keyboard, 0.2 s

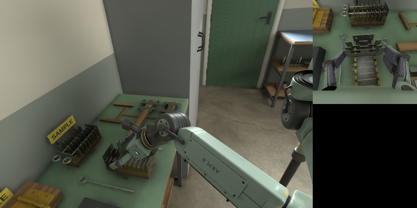R -153 437 393, -69 66 28, 37 -1 93, 99. Base. Camera 1356, -5 54 84, 100 9 0

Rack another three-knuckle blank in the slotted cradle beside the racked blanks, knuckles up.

> f8 x12
